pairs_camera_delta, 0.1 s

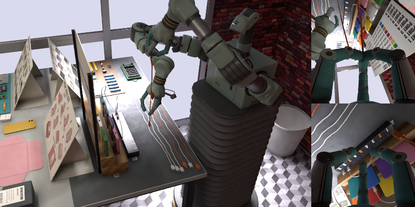R -31 35 1570, -31 89 34, -69 4 -73, 30, tips 0 -23 147, 20 12 147, -20 11 147. L -23 -192 1233, -47 61 64, -41 49 -77, 0, tips 0 7 133, 8 -4 133, -6 -3 133. Base. Camera 1116, 3 -81 -59

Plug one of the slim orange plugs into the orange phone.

R: position x=+0 y=+0 z=+0 grip=-1 thumb thumb_x=+0 thumb_y=+0 thumb_z=+0 index index_x=+0 index_y=+0 index_z=+0 middle middle_x=+0 middle_y=+0 middle_z=+0 | L: position x=+0 y=+0 z=+0 grip=+1 thumb thumb_x=+0 thumb_y=-9 thumb_z=-6 index index_x=-12 index_y=+7 index_z=-9 middle middle_x=+12 middle_y=+6 middle_z=-9 | base forward=+0 left=+0 turn_left=+0.0
